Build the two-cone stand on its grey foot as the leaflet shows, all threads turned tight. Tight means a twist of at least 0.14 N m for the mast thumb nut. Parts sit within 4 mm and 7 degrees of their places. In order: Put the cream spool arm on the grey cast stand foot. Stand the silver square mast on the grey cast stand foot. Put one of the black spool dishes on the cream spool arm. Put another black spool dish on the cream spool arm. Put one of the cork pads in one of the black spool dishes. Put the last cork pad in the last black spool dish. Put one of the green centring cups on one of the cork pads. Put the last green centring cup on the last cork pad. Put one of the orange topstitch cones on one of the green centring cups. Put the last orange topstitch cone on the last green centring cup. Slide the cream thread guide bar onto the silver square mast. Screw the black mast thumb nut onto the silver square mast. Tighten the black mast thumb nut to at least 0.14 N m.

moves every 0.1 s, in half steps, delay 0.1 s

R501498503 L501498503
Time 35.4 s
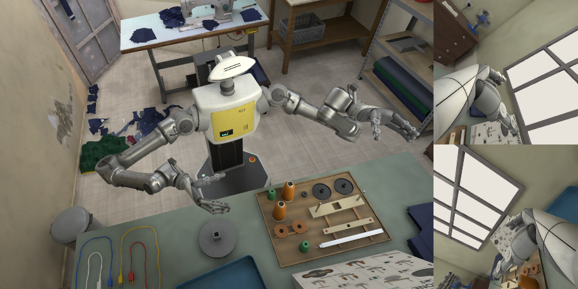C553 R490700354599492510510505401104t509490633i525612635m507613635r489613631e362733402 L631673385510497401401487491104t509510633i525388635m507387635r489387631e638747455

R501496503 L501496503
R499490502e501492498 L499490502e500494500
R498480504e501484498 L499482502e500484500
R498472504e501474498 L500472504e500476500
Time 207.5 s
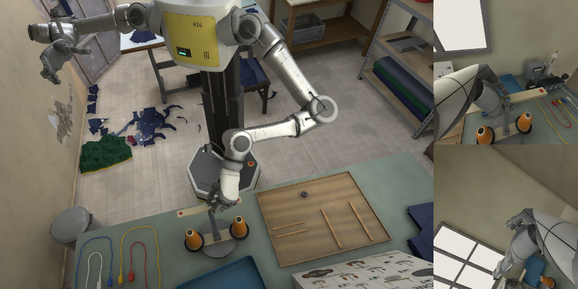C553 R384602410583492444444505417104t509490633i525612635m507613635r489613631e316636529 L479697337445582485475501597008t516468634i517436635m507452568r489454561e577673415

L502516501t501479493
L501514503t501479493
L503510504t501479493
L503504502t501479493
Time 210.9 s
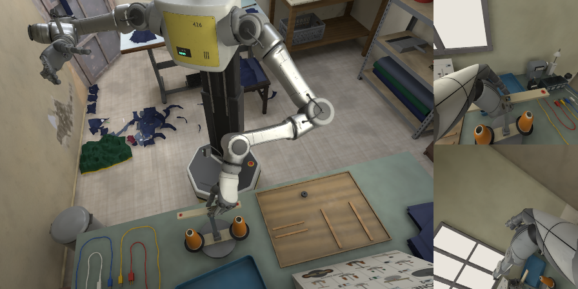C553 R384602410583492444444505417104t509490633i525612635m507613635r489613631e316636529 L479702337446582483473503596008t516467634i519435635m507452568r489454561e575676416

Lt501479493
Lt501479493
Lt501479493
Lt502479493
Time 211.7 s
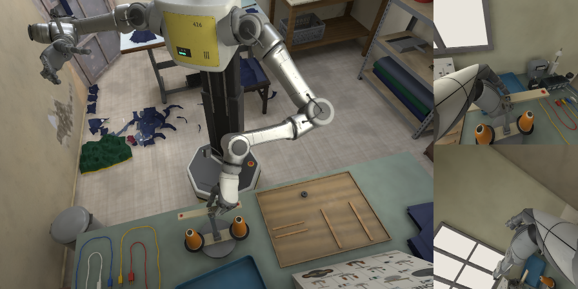C553 R384602410583492444444505417104t509490633i525612635m507613635r489613631e316636529 L479702337446583484471500596008t516467634i519435635m507452568r489454561e575676416

L503510504t502479493
L503512504t502479493
L502508501t502479493
Lt503479493
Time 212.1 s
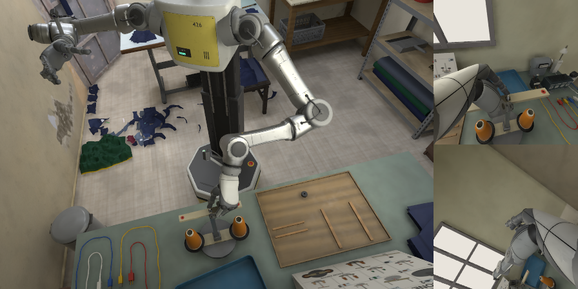C553 R384602410583492444444505417104t509490633i525612635m507613635r489613631e316636529 L480705337446583485468497595008t516467634i519435635m507452568r489454561e574678416

hold
L501498503
hold
hold
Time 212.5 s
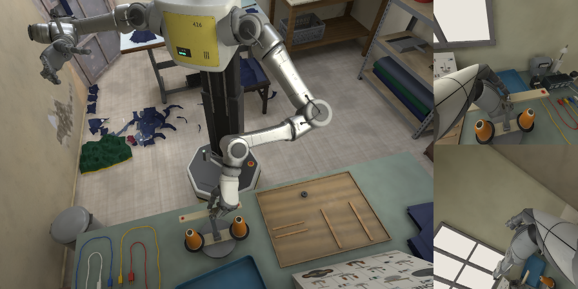C553 R384602410583492444444505417104t509490633i525612635m507613635r489613631e316636529 L480705337446583485469497595008t516467634i519435635m507452568r489454561e574678416

hold
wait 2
L499496502501500498500t502487496i500512496
Lt500498500i500502500
Lt500501500i501500500
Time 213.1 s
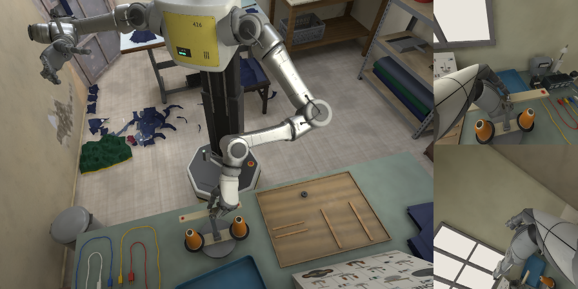C553 R384602410583492444444505417104t509490633i525612635m507613635r489613631e316636529 L479705337447583485468497595008t516467634i518435635m507452568r489454561e574678416

Li501500500
Lt500500499i500500499
Lt500501500i500499500
Lt499504500i500496500
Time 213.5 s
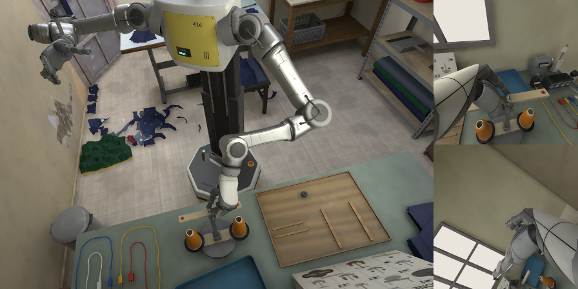C553 R384602410583492444444505417104t509490633i525612635m507613635r489613631e316636529 L479705337447583485469497595011t515470634i519433636m507452568r489454561e573678416

L503496502t499508500i499490500m500501505r500502504
L513480505i498491500m500502508r500503507
L519460511t499503500m500502508r500503507
L517444528m500500506r500500506
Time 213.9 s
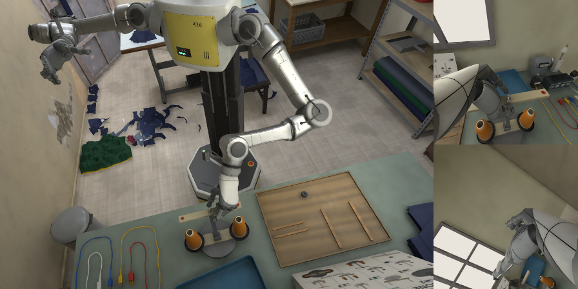C553 R384602410583492444444505417104t509490633i525612635m507613635r489613631e316636529 L480705337447583485469497595019t514475634i518426636m507452571r489455563e574677416

L510444547499498497500i499499500m500499504e518474496
L504472575501496494500m500499503r500500503e515490506
L505508594502496492500e513512521
L526540592504496489500r500500501e524520539
